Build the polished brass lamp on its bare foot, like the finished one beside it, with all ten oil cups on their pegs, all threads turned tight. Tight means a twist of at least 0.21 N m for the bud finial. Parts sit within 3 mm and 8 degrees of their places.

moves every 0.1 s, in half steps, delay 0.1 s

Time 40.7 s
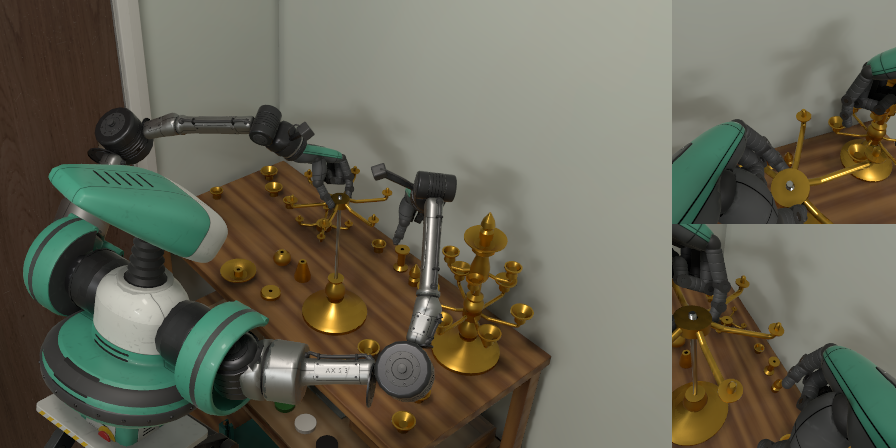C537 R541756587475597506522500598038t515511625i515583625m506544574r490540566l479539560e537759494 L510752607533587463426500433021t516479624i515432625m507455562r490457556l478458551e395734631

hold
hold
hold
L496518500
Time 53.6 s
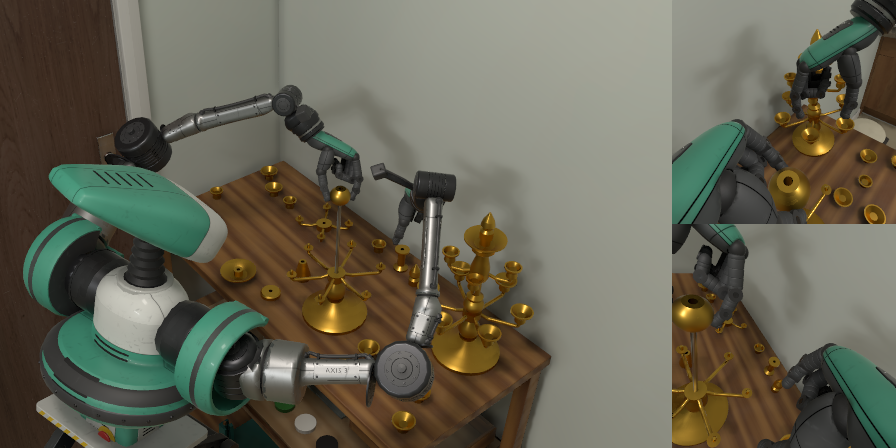C537 R541756587475597506522500598038t515511625i515583625m506544574r490540566l479539560e537759494 L510750606504587451402495483024t514482624i515431625m506455562r490457556l478458551e406738630

L492498505490498479500
L490498499506500476500t505466489
L494494494521500488500
L501494490526500506500
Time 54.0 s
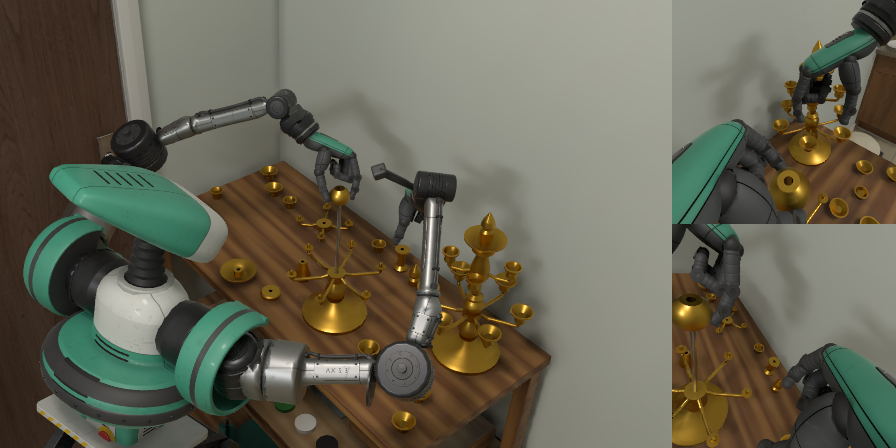C537 R541756588475597506522500598038t515511625i515583625m506544574r490540566l479539560e537759494 L510750606513584447402504483024t514482624i515431625m506455562r490457556l478458551e401742634

L504494494513500519500
L506498500494500524500
L502500502487500511500e517498491
L496498502491500493500
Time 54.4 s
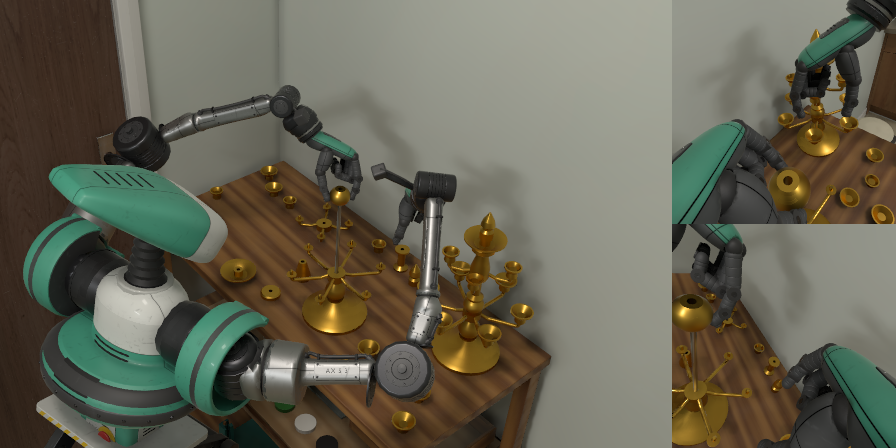C537 R541756587475597506522500598038t515511625i515583625m506544574r490540566l479539560e537759494 L510750606505589454402496483024t515482624i515431625m506455562r490457556l478458551e405738630

L494500502497500488500
L496504500
L498506498500500498500
hold
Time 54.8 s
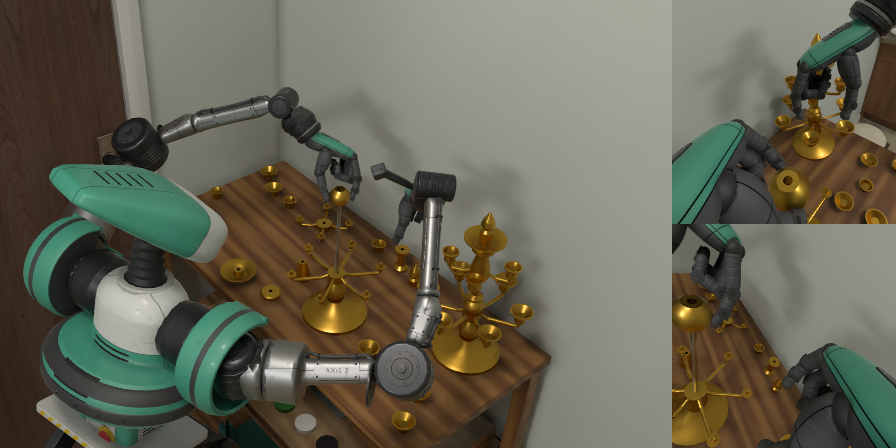C537 R541756587475597506522500598038t515511625i515583625m506544574r490540566l479539560e537759494 L510750606508586450401500483024t515482624i515431625m506455562r490457556l478458551e403740632

hold
hold
hold
L500518500
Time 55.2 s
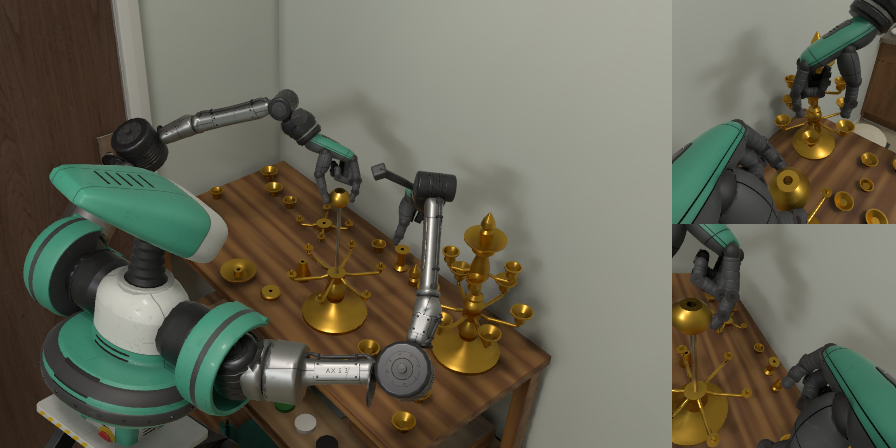C537 R541756587475597506522500598038t515511625i515583625m506544574r490540566l479539560e537759494 L510751606509586450401500483024t515482624i515431625m506455562r490457556l478458551e403740632

L500542500
L500570500
L500584500e480532519
L498596502e480534519
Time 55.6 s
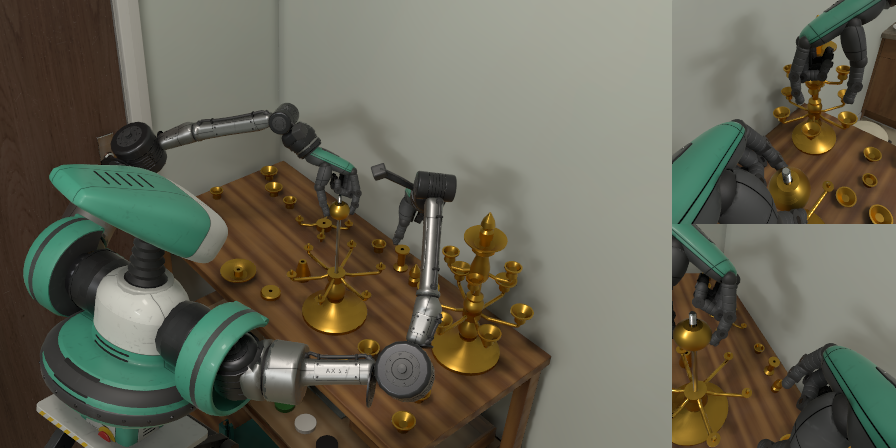C537 R541756587475597506522500598038t515511625i515583625m506544574r490540566l479539560e537759494 L510762606509586450401500483024t515482624i515431625m506455562r490457556l478458551e401744634

L498596500e483536517
L500596500e489542515
L500596500e495538512
L500590502
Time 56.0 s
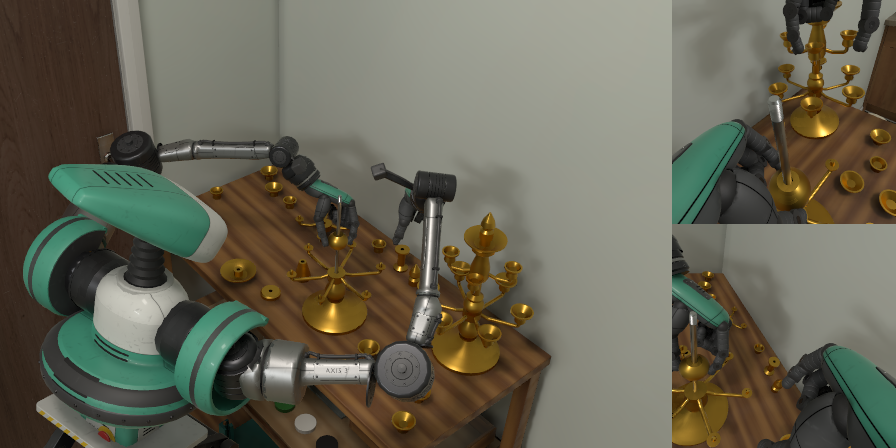C537 R541756587475597506522500598038t515511625i515583625m506544574r490540566l479539560e537759494 L510782606509586450401500483024t515482624i515431625m506455562r490457556l478458551e399752638

L500574502
L498554500
L498534500t502474494i504525492
L500514500t500491499i501509498
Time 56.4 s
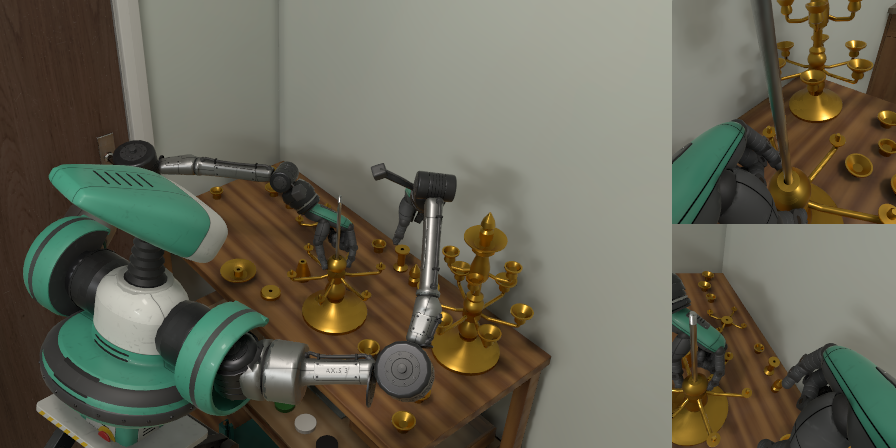C537 R541756587475597506522500598038t515511625i515583625m506544574r490540566l479539560e537759494 L510797606509586450401500483024t515482624i515431625m506455562r490457556l478458551e398759639

L500504500502498500500t500501500i500499500
Lt500501500i500499500
L498500500500500500500t500501500i500498500
Lt500502500i500498500
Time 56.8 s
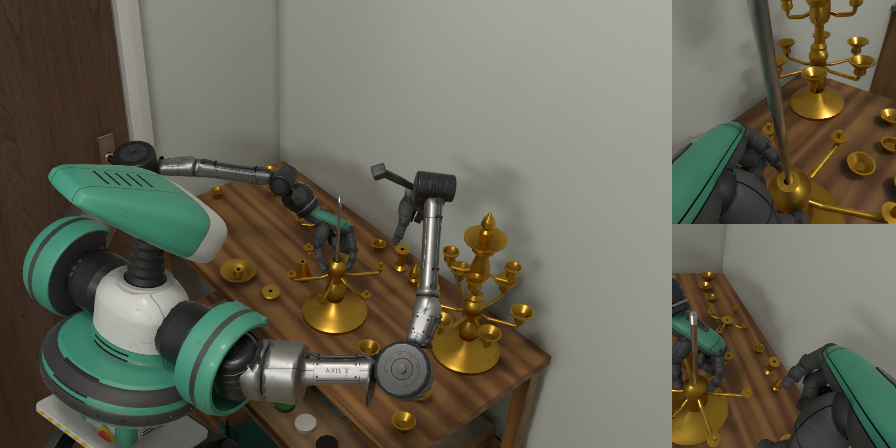C537 R541756587475597506522500598038t515511625i515583625m506544574r490540566l479539560e537759494 L510798606509587451402500482028t515485624i514429625m506455562r490457556l478458551e398759640

L500498500t500504500i500494500m500501502r500501501l500501501
Lt500506500i500490500m500501506r500501502l500501504
Lt500503500r500502506l500501503
Li501495500m500500506r500501504l501501506
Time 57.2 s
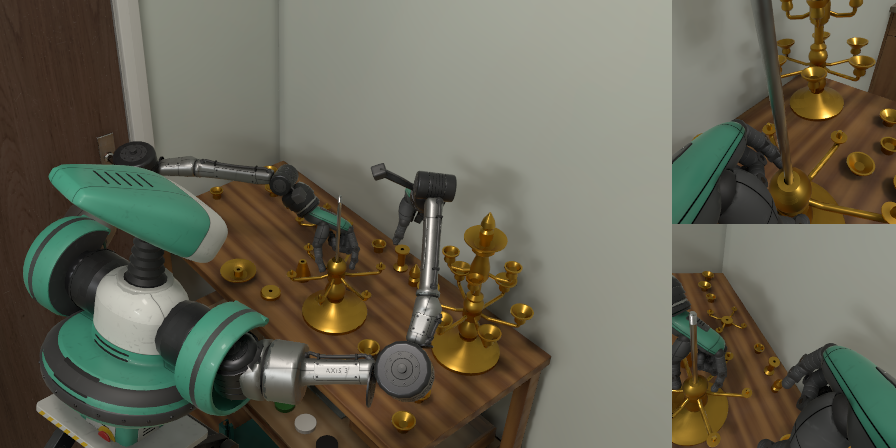C537 R541756587475597506522500598038t515511625i515583625m506544574r490540566l479539560e537759494 L510798606509586450402500483036t515489624i514421625m506456566r490458558l478459554e398759640

L498498502m500500506l501501504
L497490514t500499500m500501505r500500502l501501504
L491482531500496500500t500496500i500503500r500501505
L486472555500494500500t500495500i500504500m500500501l500500501
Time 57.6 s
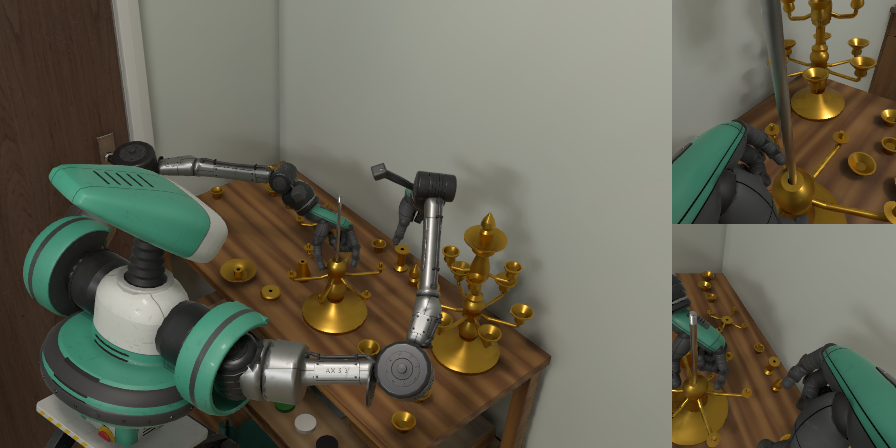C537 R541756587475597506522500598038t515511625i515583625m506544574r490540566l479539560e537759494 L510796608509586450402500482036t515489624i515418625m506457573r490459563l479461559e397759640

L478466574500492500500t501485499i501514499m500500498r500500501l500500499e471490506
L469468586500492500500t500498500i500502500m500500501r500500501l500500501e465490507
L460472593500490500500i500497500l500500501
L452480595500490500500
